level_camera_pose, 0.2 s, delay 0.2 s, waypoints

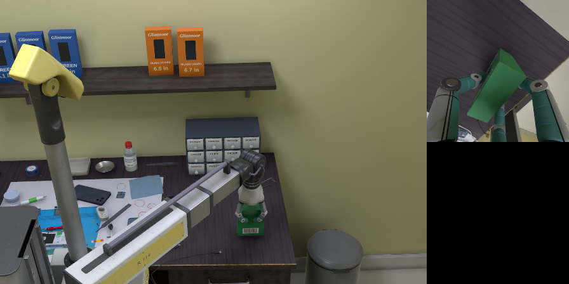R 102 1316 1485, -1 100 2, 4 3 -100, 34, tips 0 -31 146, 17 15 144, -17 15 144. Camera 1407, -1 56 83, 100 2 0
R525829621499600502504503400034t500500500i500500500m500500500

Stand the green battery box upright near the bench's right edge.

R525831621499600503505503400019t500514495i494492496m506491497
